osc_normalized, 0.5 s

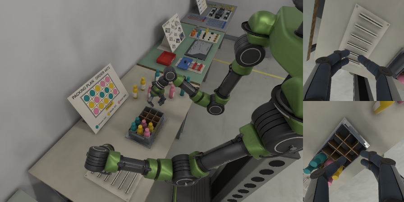R 482 -211 179, -1 -2 -100, -83 -55 2, 34, tips 0 -26 145, 12 25 147, -12 24 146. L 639 243 171, 0 0 -100, 6 -100 1, 19, tips 0 19 145, 12 -17 147, -12 -18 147. Base. Camera 411 588 1018, 9 -70 -71, -98 -17 4

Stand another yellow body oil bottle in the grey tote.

[-0.072, -0.731, -0.083, 0.034, -0.009, 0.003, 0.46, 0.000, 0.000, 0.000, 0.000, 0.000, 0.000, 0.000, 0.000, 0.000, 0.000, 0.000, 0.000, 0.000, 0.000, 0.000, 0.70, 0.000, 0.000, 0.000, 0.000, 0.000, 0.000, 0.000, 0.000, 0.000, 0.000, 0.000, 0.000]
